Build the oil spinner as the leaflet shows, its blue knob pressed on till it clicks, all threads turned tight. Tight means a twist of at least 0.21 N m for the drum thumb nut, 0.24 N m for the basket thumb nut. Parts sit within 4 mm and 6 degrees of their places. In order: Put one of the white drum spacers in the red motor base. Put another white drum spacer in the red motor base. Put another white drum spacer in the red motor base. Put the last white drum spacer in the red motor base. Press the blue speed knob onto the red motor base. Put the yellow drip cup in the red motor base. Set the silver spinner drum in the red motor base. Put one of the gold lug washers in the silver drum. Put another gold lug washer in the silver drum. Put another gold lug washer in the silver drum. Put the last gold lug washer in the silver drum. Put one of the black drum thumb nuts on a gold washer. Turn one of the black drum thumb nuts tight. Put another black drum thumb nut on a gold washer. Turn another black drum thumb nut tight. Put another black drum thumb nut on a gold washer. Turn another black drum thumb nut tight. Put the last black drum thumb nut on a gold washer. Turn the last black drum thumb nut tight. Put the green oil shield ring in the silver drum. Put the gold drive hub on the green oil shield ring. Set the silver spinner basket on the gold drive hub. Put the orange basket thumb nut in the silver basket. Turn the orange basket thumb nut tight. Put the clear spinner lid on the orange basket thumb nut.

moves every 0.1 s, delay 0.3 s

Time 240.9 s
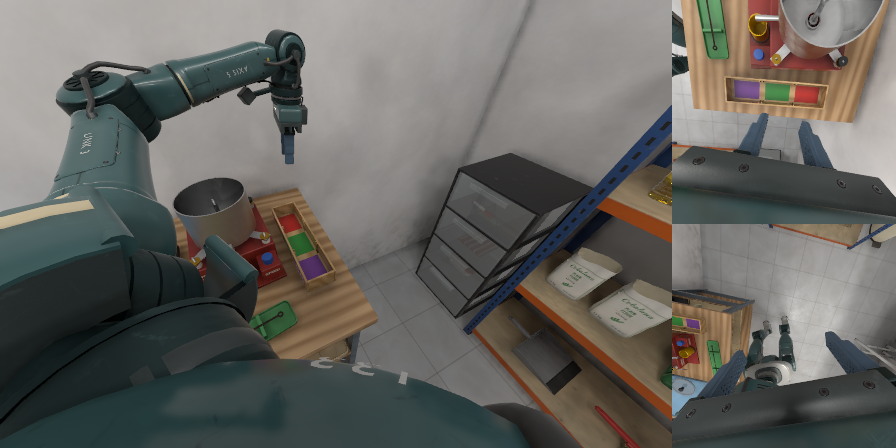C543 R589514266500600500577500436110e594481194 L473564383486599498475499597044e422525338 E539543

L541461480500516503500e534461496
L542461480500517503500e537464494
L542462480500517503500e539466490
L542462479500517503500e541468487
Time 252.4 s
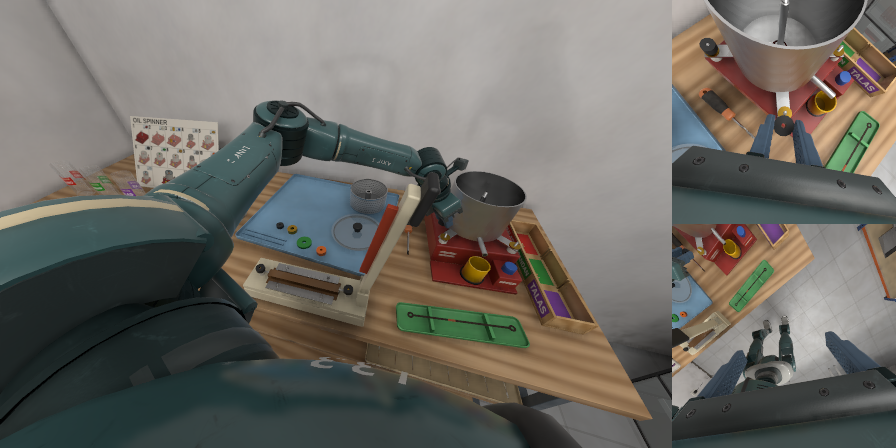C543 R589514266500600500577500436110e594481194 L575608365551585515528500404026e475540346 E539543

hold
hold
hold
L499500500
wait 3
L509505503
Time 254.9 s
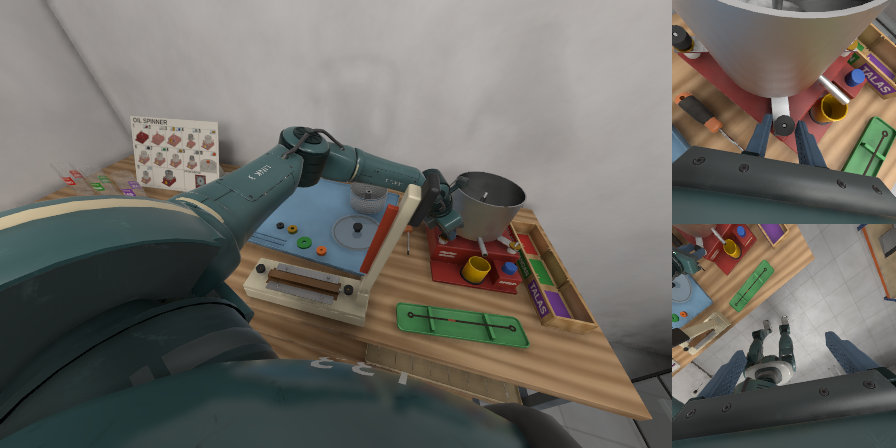C543 R589514266500600500577500436110e595481194 L581618366551584515528500404031e483547344 E539543

L499500494
L513500499
L525500505
L519500509
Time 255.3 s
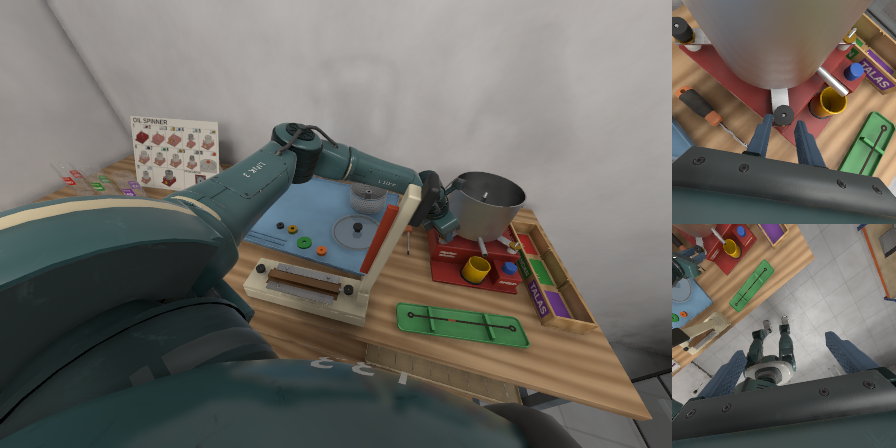C543 R589514266500600500577500436110e595481194 L578618364551584515529500404032e480546345 E539543

L503500510
L484500506
L474500497
L481500492
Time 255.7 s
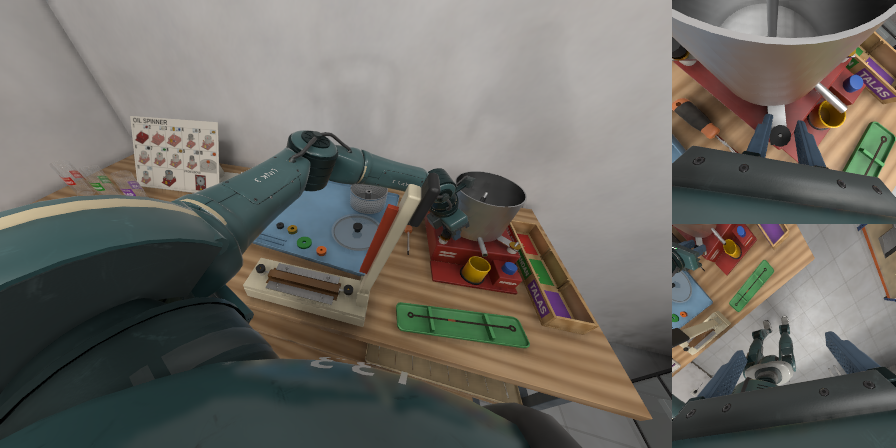C543 R589514266500600500577500436110e594481194 L584618368551585515528500404032e486549343 E539543

L496500490
L515501495
L526501504
L519500509
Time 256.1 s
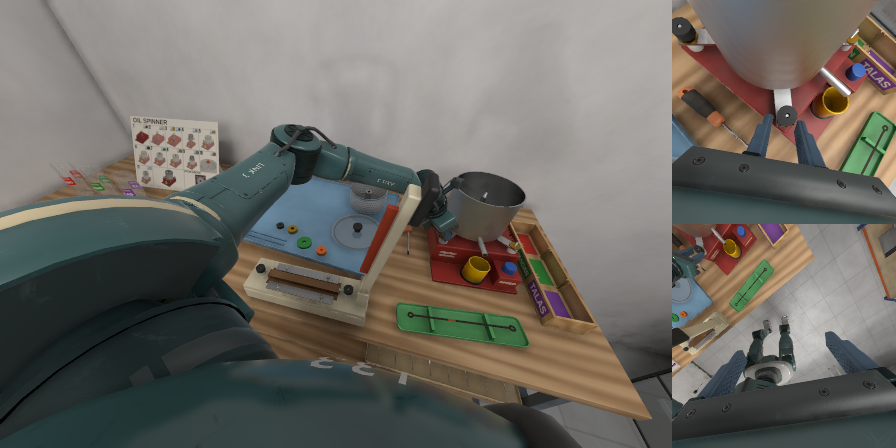C543 R589514266500600500577500436110e595481194 L578618364552584515528500404032e480546345 E539543

L503500511
L484500505e486494506
L474500496
L480500492
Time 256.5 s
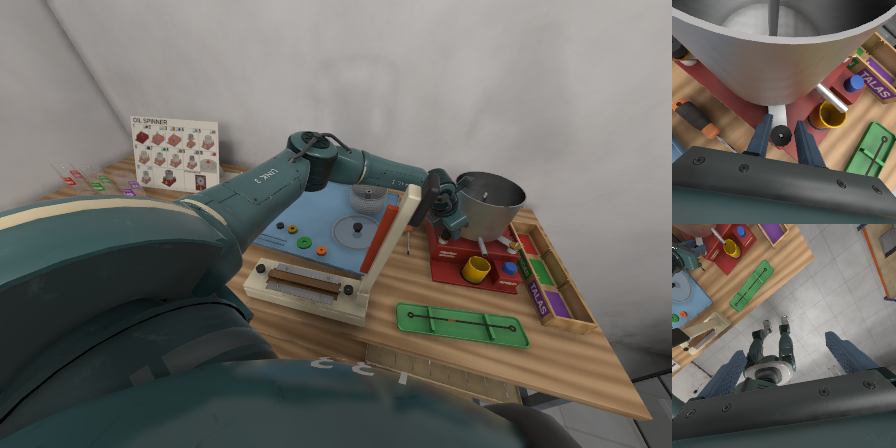C543 R589514266500600500577500436110e594481194 L584618367551585515529500404031e486549342 E539543

L497501490
L516501495
L526500504
L519500508
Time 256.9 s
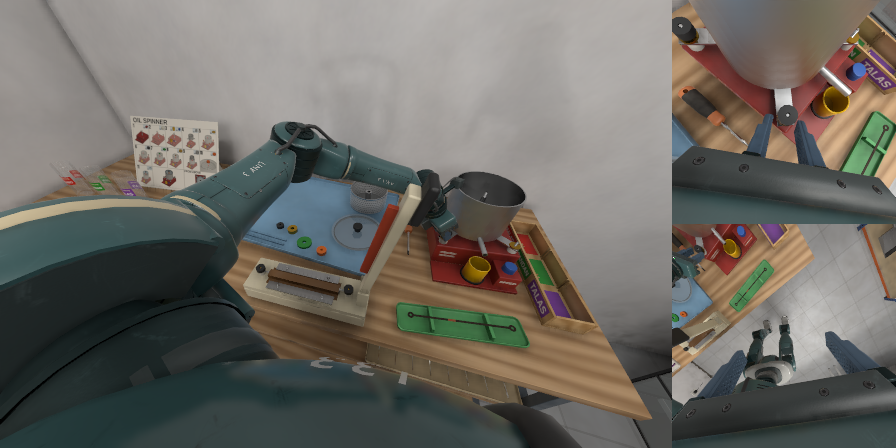C543 R589514266500600500577500436110e595481194 L578618364552584515529500404031e480546345 E539543

L503500511500501500500
L484500506
L474500496
L480500492
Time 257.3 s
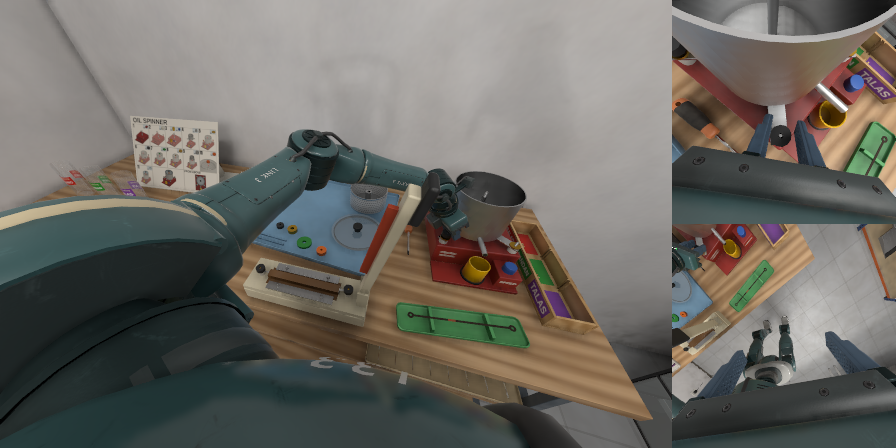C543 R589514266500600500577500436110e594481194 L584619368551585515528500404032e486548342 E539543

L496500490
L516500495
L526500504
L518500508
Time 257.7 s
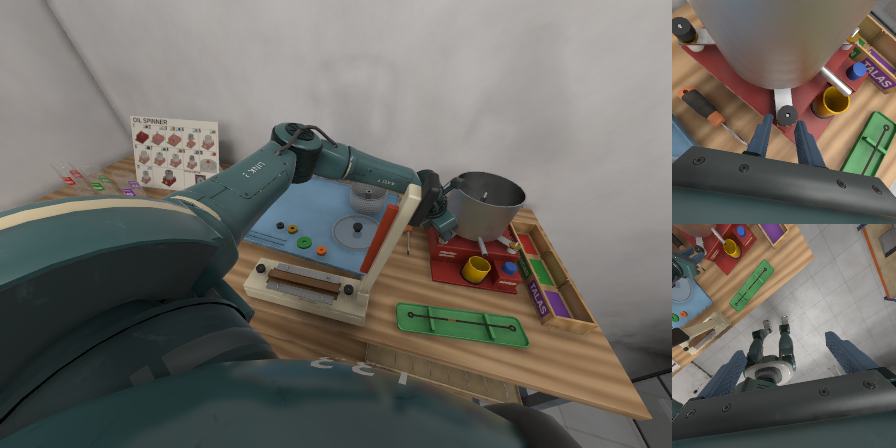C543 R589514266500600500577500436110e595481194 L578618364551584515528500404031e480546345 E539543

L502500510
L484500506
L475500497
L481500492
